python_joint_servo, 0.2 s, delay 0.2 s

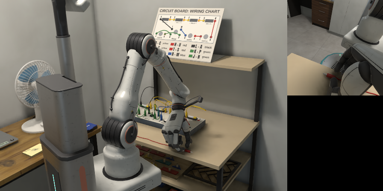R joints -14 21 119 -46 95 167, 400 -27 760, 9 -34 -94, -97 -26 1, 8, tips 24 46 155, 25 88 157, 9 62 105, -14 57 94, -31 56 84. Torso joints 380. Camera -537 -967 1519, 56 75 -34, 79 -61 -5
arm.servo_j([-0.252, 0.365, 2.081, -0.795, 1.657, 2.915])
arm.gripper.move(0.008)
arm.move_thumb(0.024, 0.046, 0.155)
arm.move_index(0.025, 0.088, 0.157)
arm.move_middle(0.009, 0.062, 0.105)
arm.move_ring(-0.014, 0.057, 0.094)
arm.move_little(-0.031, 0.056, 0.084)
torso.move(0.380)

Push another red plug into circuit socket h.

arm.servo_j([-0.250, 0.397, 2.084, -0.784, 1.611, 2.945])
arm.move_thumb(0.024, 0.045, 0.155)
arm.move_index(0.025, 0.087, 0.157)
arm.move_little(-0.030, 0.056, 0.084)
